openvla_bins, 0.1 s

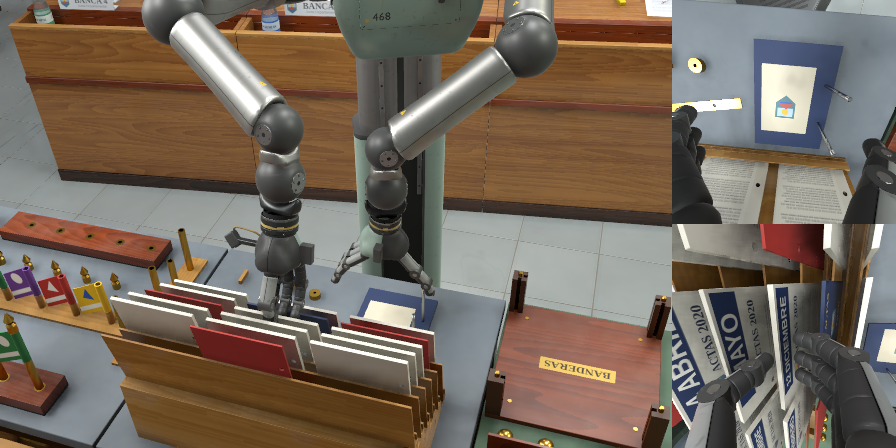R -95 147 1256, -5 93 36, 33 -33 89, 22, tips 0 -20 145, 23 18 146, 0 19 146, -23 19 146. L 93 115 1500, 2 77 64, 95 19 -26, 126, tips 0 92 134, 23 -91 136, 0 -91 136, -23 -91 136. Base. Camera 1165, -6 -78 -62

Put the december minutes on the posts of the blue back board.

128 129 129 129 128 128 44 128 128 128 128 128 128 128 128 128 128 128 128 128 128 128 128 128 128 255 128 128 128 128 128 128 128 128 128 128 128 128 128 128 128
